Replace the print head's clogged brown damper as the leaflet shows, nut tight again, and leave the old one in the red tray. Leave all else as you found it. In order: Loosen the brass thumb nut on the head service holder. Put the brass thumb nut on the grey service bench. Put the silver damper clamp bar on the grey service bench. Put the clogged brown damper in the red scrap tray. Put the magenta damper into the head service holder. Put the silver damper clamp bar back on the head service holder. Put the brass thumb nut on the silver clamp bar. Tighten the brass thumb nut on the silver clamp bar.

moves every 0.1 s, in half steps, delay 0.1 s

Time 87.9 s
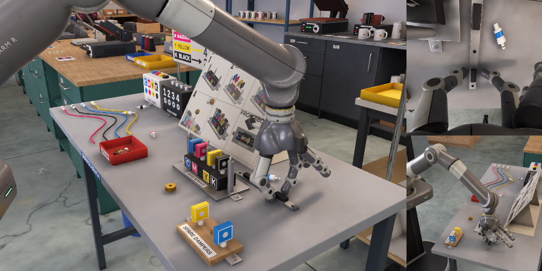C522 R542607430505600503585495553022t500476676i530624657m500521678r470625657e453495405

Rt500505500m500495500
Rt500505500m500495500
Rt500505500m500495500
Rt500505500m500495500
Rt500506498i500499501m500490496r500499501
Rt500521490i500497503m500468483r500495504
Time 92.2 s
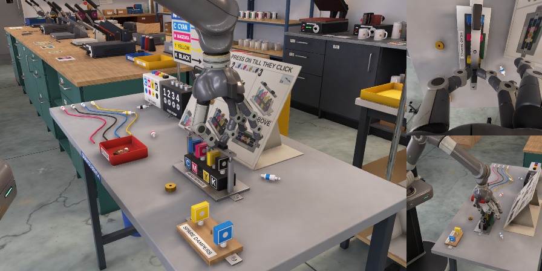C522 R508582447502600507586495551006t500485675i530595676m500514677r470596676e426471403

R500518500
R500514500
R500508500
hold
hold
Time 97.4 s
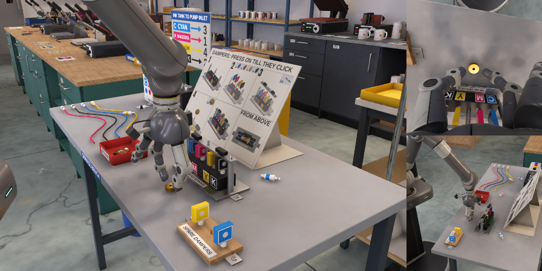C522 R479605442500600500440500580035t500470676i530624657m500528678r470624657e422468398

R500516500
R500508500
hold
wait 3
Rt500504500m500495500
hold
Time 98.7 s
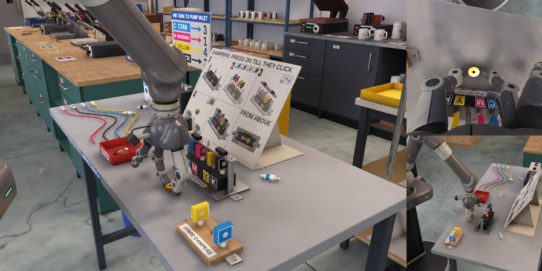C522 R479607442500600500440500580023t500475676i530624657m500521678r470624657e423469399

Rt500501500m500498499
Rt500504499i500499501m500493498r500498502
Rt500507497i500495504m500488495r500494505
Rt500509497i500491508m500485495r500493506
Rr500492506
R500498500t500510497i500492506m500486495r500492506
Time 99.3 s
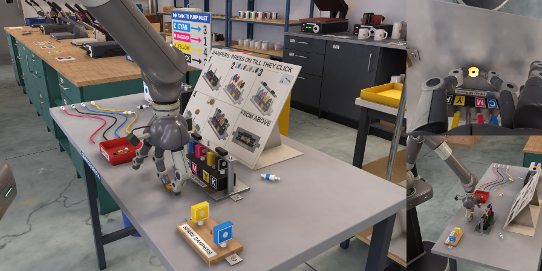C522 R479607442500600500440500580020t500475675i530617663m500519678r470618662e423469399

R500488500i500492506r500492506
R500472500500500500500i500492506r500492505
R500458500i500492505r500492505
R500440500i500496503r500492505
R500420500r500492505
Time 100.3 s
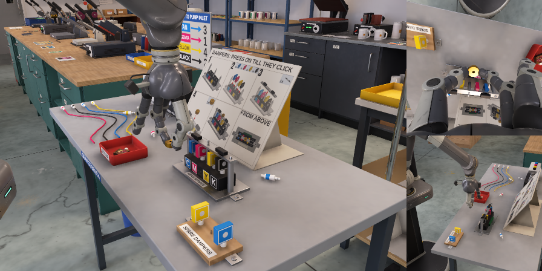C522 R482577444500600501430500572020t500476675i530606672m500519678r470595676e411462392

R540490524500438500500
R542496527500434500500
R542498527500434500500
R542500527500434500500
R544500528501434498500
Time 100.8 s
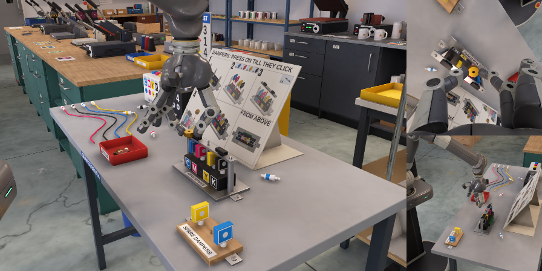C522 R493575451499600500402499518020t500476675i530607671m500519678r470595676e422467394

R540500524501442498500
R527500518500458500500
R518502513500468500500
R517502511501472498500e532516485
R516508508501478498500e538518472
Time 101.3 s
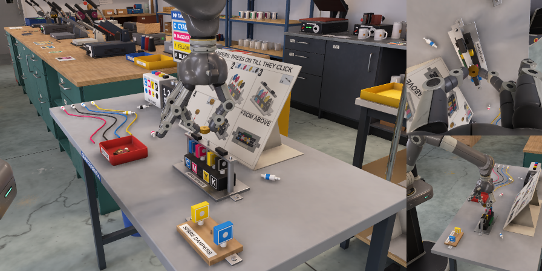C522 R500576456500600500403500476020t500476675i530607671m500519678r470595676e431472395

R513516504501486498500e533518478
R505518504e520512490
R501518503
R500512500502500501500
hold
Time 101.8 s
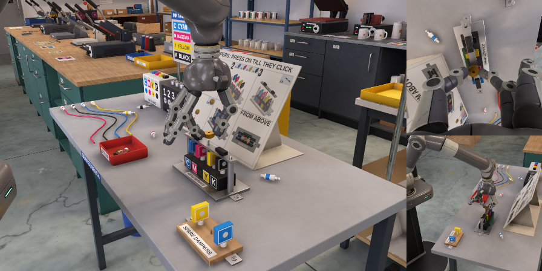C522 R502580457500600500405500470020t500476675i530607671m500519678r470595676e437475392

hold
R498498499
hold
hold
R498500499
R496502500
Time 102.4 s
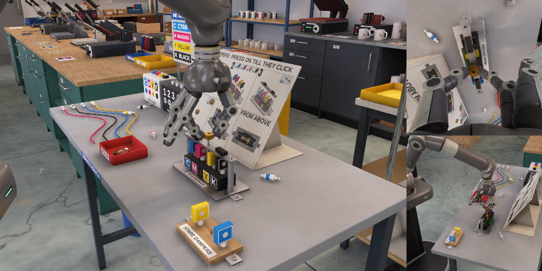C522 R502580457500600500405500470020t500476675i530607671m500519678r470595676e437475391

hold
R498500499
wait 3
R500502500
R500506500
R501508498
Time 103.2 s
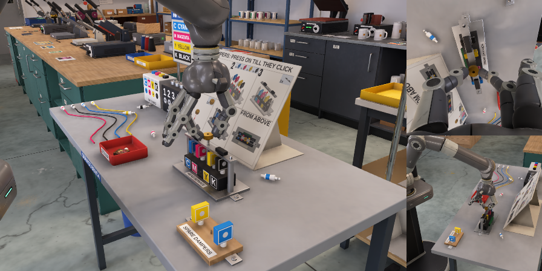C522 R501581457500600501405500470020t500476675i530607671m500519678r470595676e437475391

R501506498
R500502500
hold
hold
hold
R500504500
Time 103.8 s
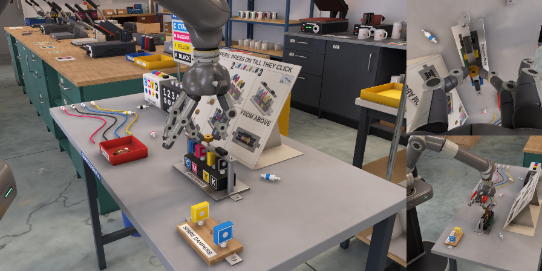C522 R502582457500600500405500470020t500476675i530607671m500519678r470595676e437475391

R500508500
R500508500
R500506500
hold
hold
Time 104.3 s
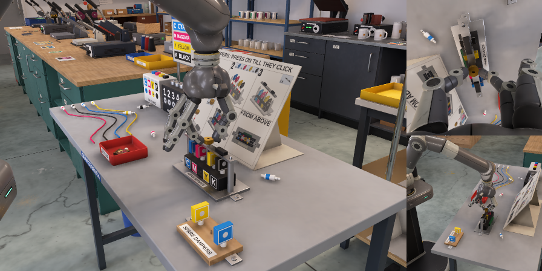C522 R502583457500600500405500470020t500476675i530607671m500519678r470595676e438476392

R500502500500528500500
R500502500500560500500
R500502500500582500500
R498502499500596500500
R498502499500602500500
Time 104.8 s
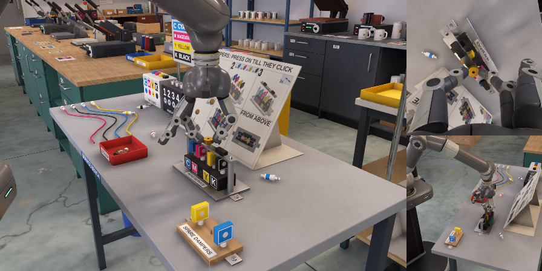C522 R502583457500600501404500528020t500476675i530607671m500519678r470595676e435475395

R499502497499602502500
R499500497499602502500
R496502498500604500500
R496502498500602500500
R496500498500602500500
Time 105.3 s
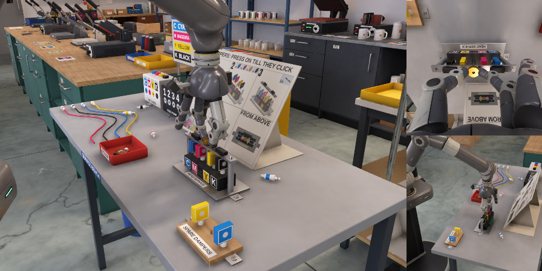C522 R502583457500600500470500596020t500476675i530607671m500519678r470595676e432474400

R496502498499602502500
R495502497499602502500
R495502497500602500500
R494500499500604500500
R494500499500604500500
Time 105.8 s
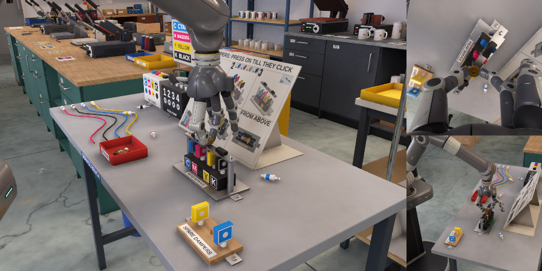C522 R502583456501600500564500577020t500477675i530607671m500520678r470595676e428473405

R495502502500602500500
R495500502502602501500
R495500502502602501500
R495500502499602502500
R495500502499602502500
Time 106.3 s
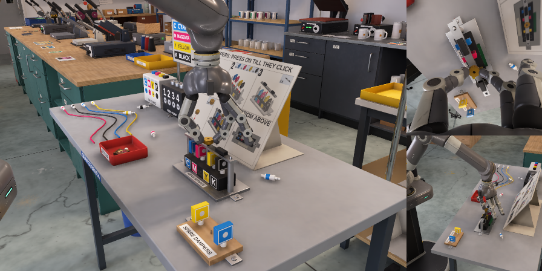C522 R502583456500600500599500489020t500477675i530607671m500520678r470595676e425473410

R496502503500604500500
R496500503500606500500
R496500503502608501500e481504529
R496502503502608501500
R496500503500606500500
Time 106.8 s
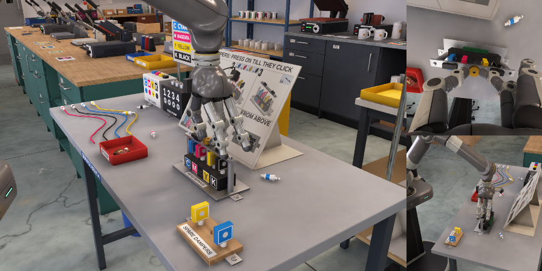C522 R502583456500600500542500409020t500477675i530607671m500520678r470595676e421474416

R496500503500606500500
R497500501500608500500
R497500501500608500500
R499502502500606500500
R499500502500606500500
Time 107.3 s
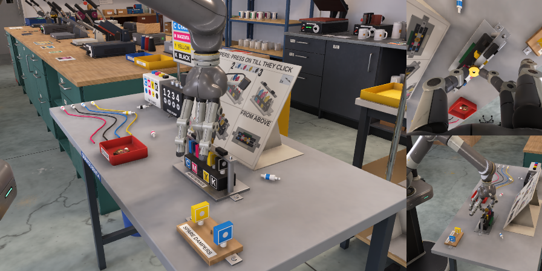C522 R502584456500600500444500417020t500477675i530607671m500520678r470595676e417476424

R497500501500610500500
R497500501500610500500
R498500499500594500500e481520540
R498502499500574500500e477528551
R498500499500542500500
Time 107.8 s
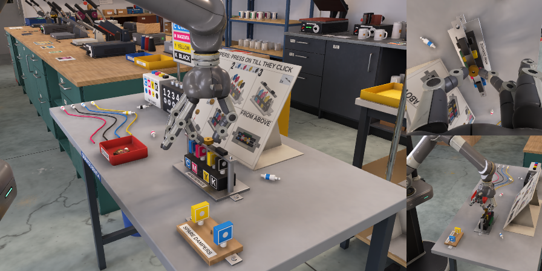C522 R502584457500600500400500495020t500476676i530607671m500519678r470595676e411481434

R498500499500514500500
hold
hold
Rt500508497i500501499m500489496
Rt500503499m500496499
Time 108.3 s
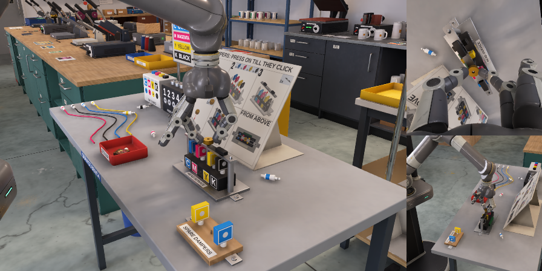C522 R502584457500600501400500502020t500476676i530606671m500519678r470595676e410482436

Rt500499500i500501500m500501500
Rt500498500i500502499m500502500
Rt500497500m500503500
Rt500496500m500504500
Ri500501499m500504500r500502499
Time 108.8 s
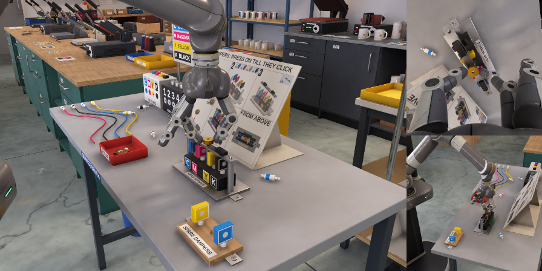C522 R502584457500600500400500501026t500472676i530607671m500522678r470595676e410482436

Ri500502499m500504500r500504498
R500500500500496500500t500501500i500510493m500503500r500516492e499506506
R500498500500474500500t500501500i500512492r500520489e497508512
R500496500500446500500i500513490r500516490
R501494498500418500500i500510492m500501500r500515489
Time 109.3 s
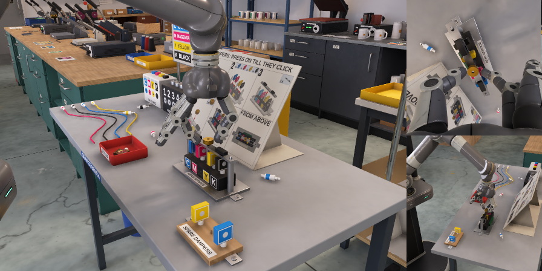C522 R501583457500600500402500480032t500471676i530617664m500526678r470613666e410482436

R502494496500398500500i500505496r500510492
R503496499500388500500i500504496r500508494
R501500503500388500500i500503497r500504497
R500500500500390500500
R499498497500392500500
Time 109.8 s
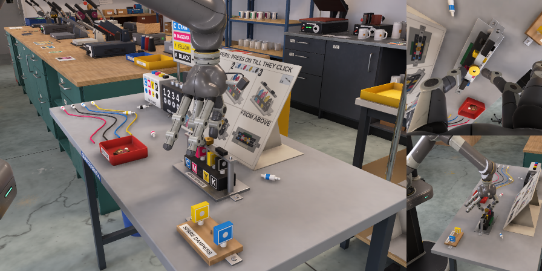C522 R502583457500600500467500405032t500471676i530624658m500526678r470624657e415477426

R500498500500394500500i500501499
R500500500500392500500r500501499
R500500500500392500500
R501500498502394501500
R501500498502394501500
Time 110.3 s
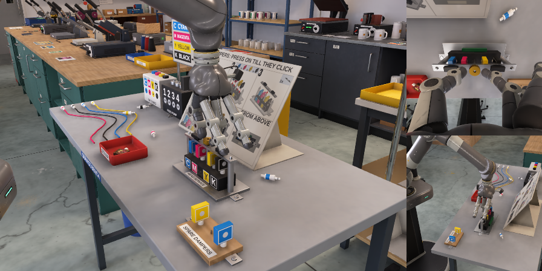C522 R502583456500600500565500424032t500471676i530625657m500527678r470623658e420474418

R500500500500394500500
R500498500500394500500
R500500500500394500500
R501500498500396500500
R501500498500396500500e510500485
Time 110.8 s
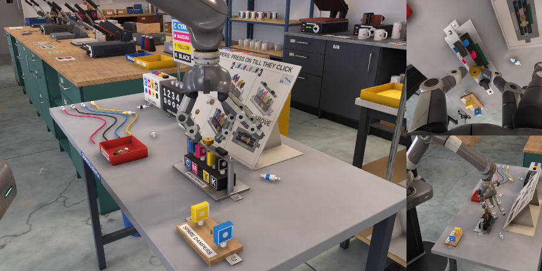C522 R502583456500600500599500516032t500471676i530625657m500527678r470623658e424473411

R500498500500398500500
R500500500500398500500
R501500498500398500500
R501500498500398500500
R500500500500398500500
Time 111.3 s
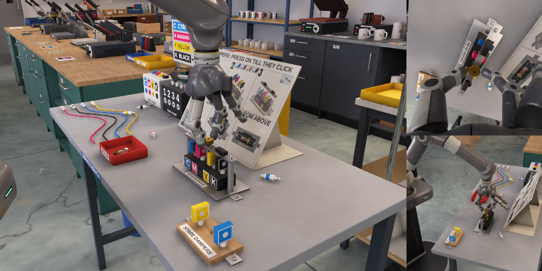C522 R502583456500600500541500591032t500471676i530625657m500527678r470623658e427473406

R500500500500398500500
R501500498500398500500
R503500499500400500500
R502502501498398499500
R500502500498398499500
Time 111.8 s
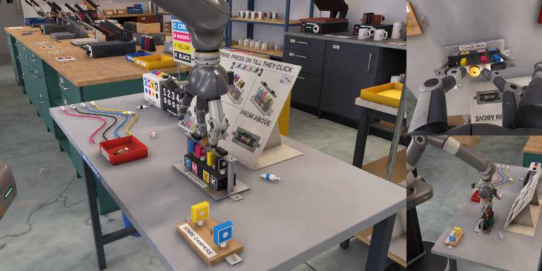C522 R502583456500600500446500584032t500471676i530625657m500527678r470623658e431474401

R500502500500398500500
R501502498500398500500
R500504500500398500500
R500504500499402502500
R500502500500414500500
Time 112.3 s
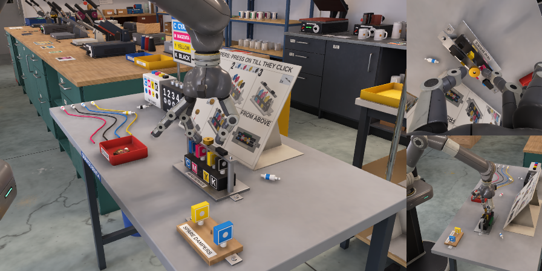C522 R502584456500600500400500503032t500471676i530625657m500527678r470623658e435475396

R500500500500432500500
R498500499500462500500
R500500500500488500500
hold
hold
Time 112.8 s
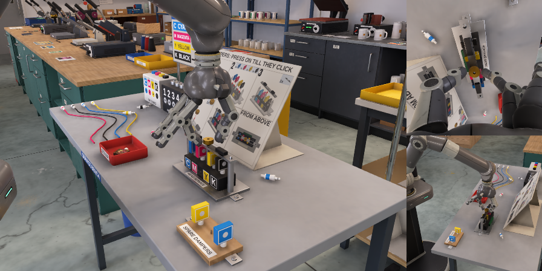C522 R502584456500600500405500470032t500471676i530625657m500527678r470623658e436475394

Rt500505500m500495500
R500500500500500500500
Rt500505500m500495500
Rt500505500m500495500
Rt500501500m500499500
Rt500503499i500498502m500494498r500500499
Rt500506497i500493506m500488495r500497503
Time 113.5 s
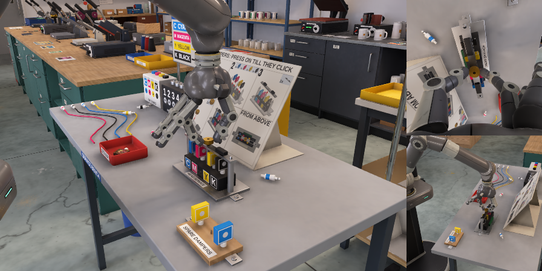C522 R502584456500600500405500470024t500476676i530624657m500523679r470623659e436475394

Rt500509497m500484494r500493506
R500498500500516500500t500509497i500492506r500492506
R500498500500544500500t500509497i500492506r500491507
R502498501500570500500i500492506r500493505
R502498501500588500500i500492505r500493505
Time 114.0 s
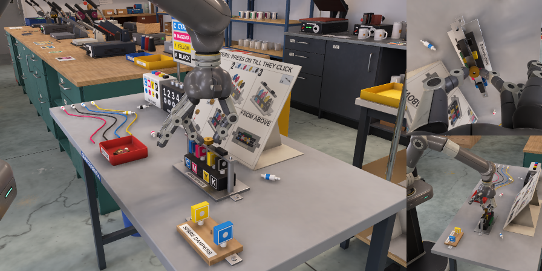C522 R502584456500600500400500501021t500477675i530613666m500521678r470612667e435475396

R500498500500598500500i500492505r500496503
R500498500500602500500i500492505r500496502
R500498500500602500500i500492505r500499501
R500498500500602500500i500492505
R500498500500602500500
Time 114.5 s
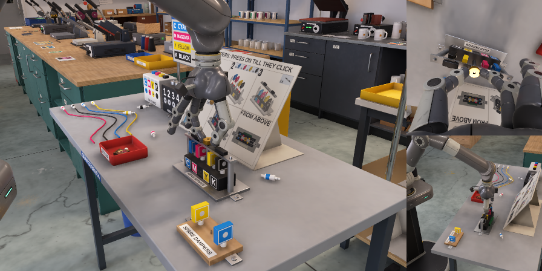C522 R502584456500600500444500583020t500477675i530602673m500521678r470605672e432474400

R501498498500602500500
R501498498498602499500
R501498498498602499500
R501498498500602500500
R501498498500602500500
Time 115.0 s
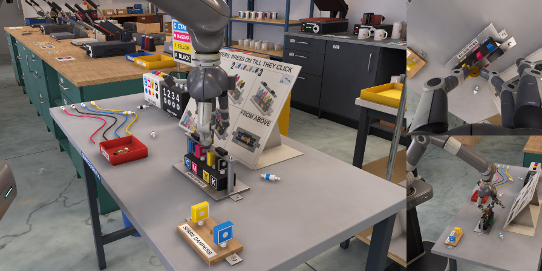C522 R502584456500600500538500592020t500477675i530598675m500521678r470606672e428474405

R500498500500602500500
R500498500500602500500
R501498498500604500500
R500498500500604500500
R500498500500604500500
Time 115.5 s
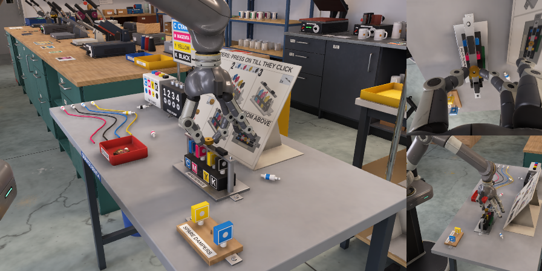C522 R502584456500600500598500519020t500477675i530598675m500520678r470606672e425474410

R500498500500606500500
R500498500498606499500e481502529
R500498500498606499500
R500498500500608500500
R501498498501608498500
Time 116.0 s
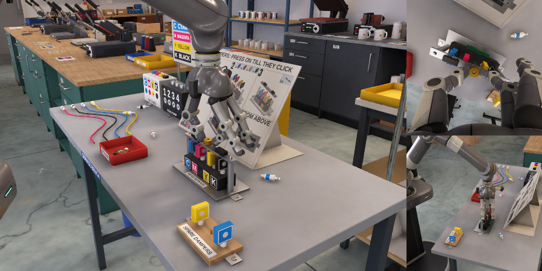C522 R502584456500600500566500425020t500477676i530598675m500520678r470606672e421475417

R500498500500606500500
R500498500500606500500
R500498500500606500500
R500498500500606500500
R502498501500610500500
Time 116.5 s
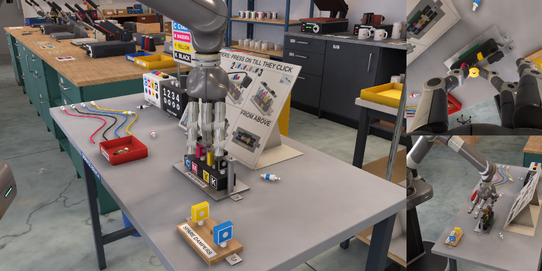C522 R502584456500600500471500404020t500477676i530598675m500520678r470606672e417477424

R500498500498612499500
R500498500498612499500
R500498500500612500500e480522541
R501498498500600500500
R501498498500580500500e479528543
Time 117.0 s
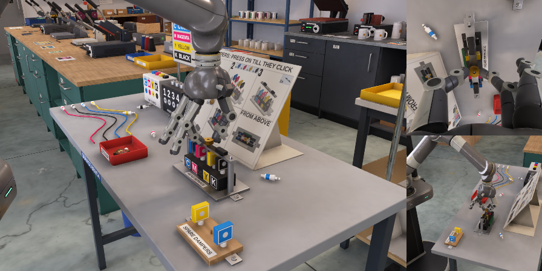C522 R502584456500600500402500478020t500477675i530598675m500520678r470606672e412482434

R500498500500552500500
hold
R501498498500504500500
hold
Ri500499500m500487495
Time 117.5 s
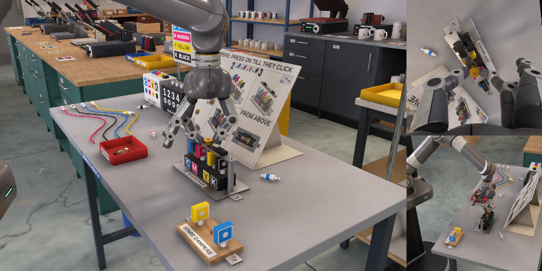C522 R502584456500600500400500502020t500477675i530598675m500520678r470606672e410485439

Rt500504499m500494498r500501499
Rt500499500i500501500m500501500r500501500
Rt500498500i500501500m500501500
R500498500t500497500m500502500r500501499
Rt500496500m500503500
hold
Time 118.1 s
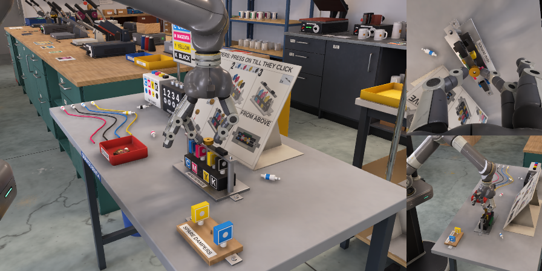C522 R502583456500600500400500501026t500474676i530599675m500524678r470605672e410485439

hold
Ri500513492m500502500r500510494
R500500500500482500500t500499500i500519488r500514490
R500498500500454500500i500519487r500513490
R501494498500424500500i500512491r500511491
R501494498500402500500i500506495r500507494
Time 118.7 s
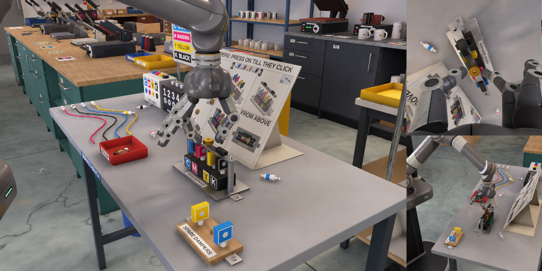C522 R502583456500600500403500477031t500472676i530617664m500526678r470618663e412482435

R500496500500392500500i500504496
R500498500500388500500i500505496r500503497
R500498500500388500500i500505496
R500500500500390500500
R498500499500392500500i500505496
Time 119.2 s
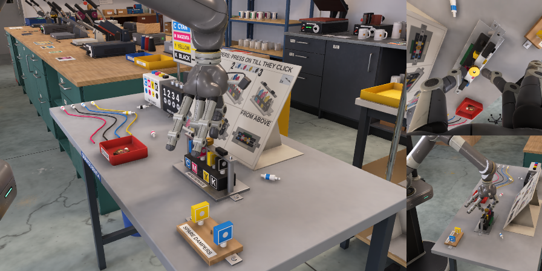C522 R503583456500600499471499404032t500472676i530620661m500527678r470624657e416477425

R499500497502394501500i500504496
R501500498502394501500
R500498500500394500500
R500498500500394500500
R500500500500394500500e511496481
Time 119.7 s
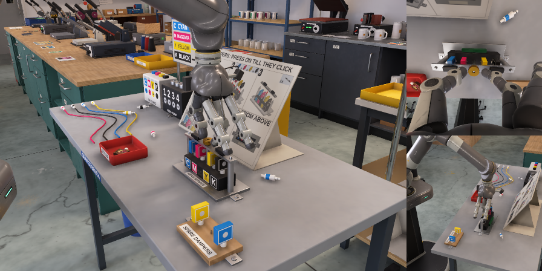C522 R502583456500600500568500426032t500472676i530624657m500527678r470624657e420475417

R500500500500394500500
R498500499500392500500
R501498498500394500500
R501500498499396502500
R500500500499398502500
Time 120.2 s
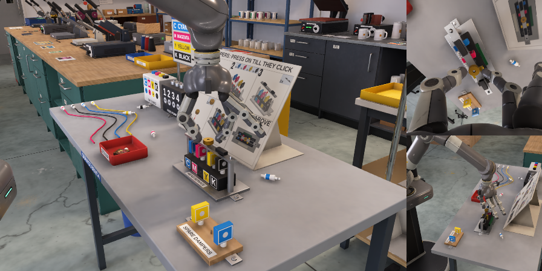C522 R503582456500600500598500520032t500472676i530625657m500527678r470624657e424474411

R500500500500398500500
R500500500500398500500
R500500500500398500500
R500500500500398500500
R500498500500398500500
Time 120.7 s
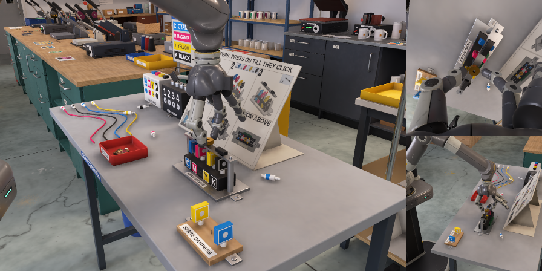C522 R502583456500600500537500593032t500472676i530625657m500527678r470624657e427473406

R500498500500398500500
R500500500500400500500
R500502500499400502500e511502487
R501504498499398502500
R500504500500398500500
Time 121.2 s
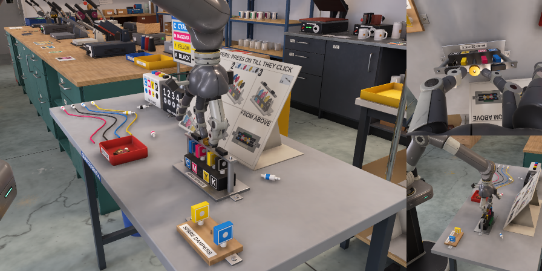C522 R502583456500600500443500582032t500472676i530625657m500527678r470624657e431474401

R500504500500398500500
R500502500500398500500
R500502500500400500500
R500502500500410500500
R500500500500424500500
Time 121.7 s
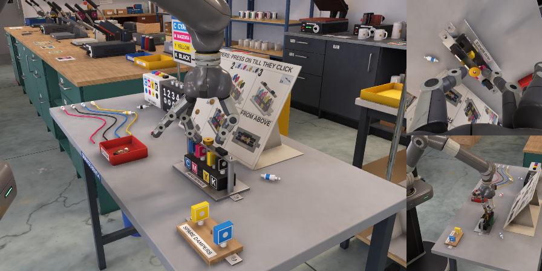C522 R502584456500600500400500499032t500472676i530625657m500527678r470624657e435475396

R500500500500452500500
R500500500500482500500
hold
hold
Rt500505500m500495500
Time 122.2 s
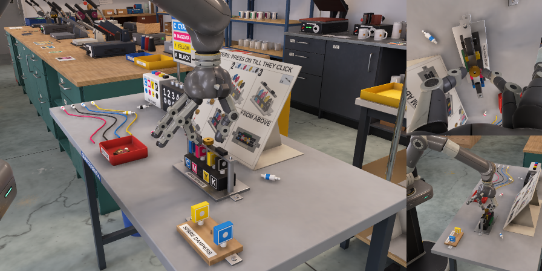C522 R503584456500600500405500470032t500472676i530625657m500527678r470624657e436475395

hold
Rm500495500
Rt500505500m500499500
Rt500501500m500497499
Rt500504499i500497503m500491497r500498502
Rt500507497i500493506m500485495r500495505
Rt500509496i500493506m500483494r500493506
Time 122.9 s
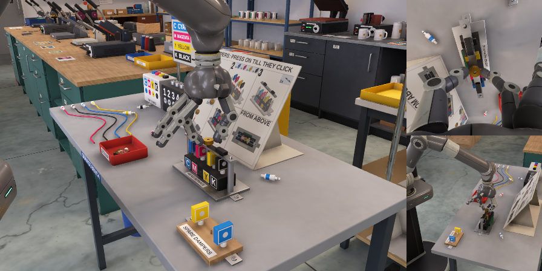C522 R502584456500600500405500470023t500476676i530624658m500523678r470624657e436475395

R500500500500508500500t500510497i500492506r500492506
R500500500500534500500t500509497i500492506r500492506
R500500500500562500500i500492506r500492506
R500500500500584500500i500492505r500492505
R500500500500598500500i500492505r500492505
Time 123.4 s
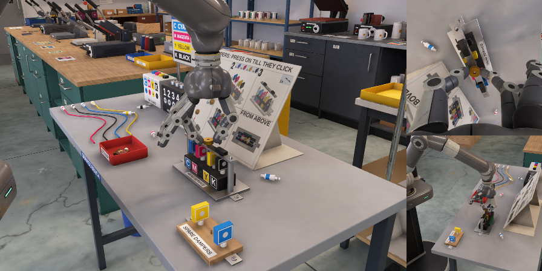C522 R502584456500600500400500504022t500477675i530612667m500522678r470613666e434475397

R500498500500602500500i500492505r500492505
R500498500500602500500i500492505r500492505
R500500500500602500500i500492505r500492505
R500500500500602500500i500494503r500492504
R500500500500602500500
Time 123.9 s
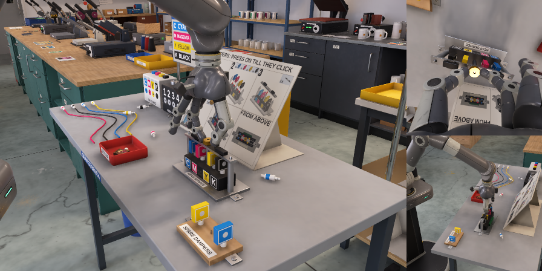C522 R502584456500600500447500585022t500477675i530600674m500522678r470601674e431474402

R500500500501602498500
R502498501501602498500i500498501r500497501
R502498501500602500500
R503500499500602500500i500497501
R501500498500602500500
